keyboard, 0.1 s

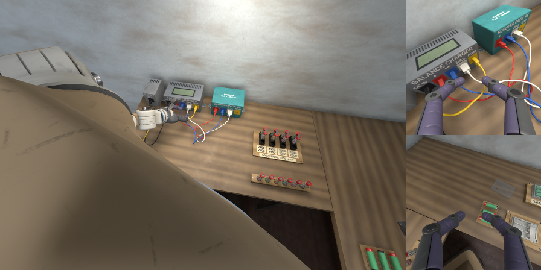R 559 494 -47, 63 77 10, 16 0 -99, 31, tips 0 -24 146, 0 24 146. L -97 599 481, 47 61 63, 73 14 -67, 31, tips 0 24 146, 0 -24 146. Base. Head 45 60. Camera 1512, 0 86 50, 100 0 0

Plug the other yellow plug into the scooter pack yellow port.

L> a12 f1 s8 k1 e8
